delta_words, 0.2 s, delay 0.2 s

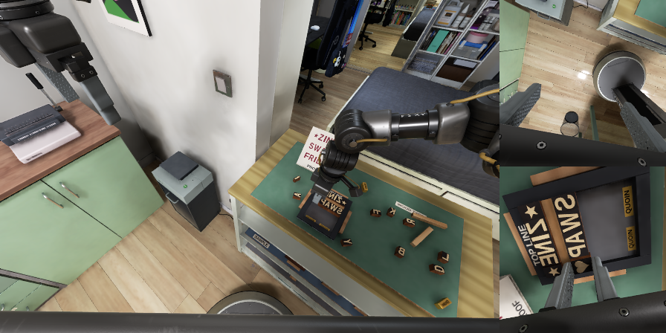R 237 588 353, 0 100 0, -61 0 -79, 25. L -266 183 286, 0 100 0, 85 0 -53, 110. Camera 633, 0 77 64, 100 0 0

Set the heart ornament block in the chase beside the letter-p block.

R down 7 away 2 close 12 L right 0
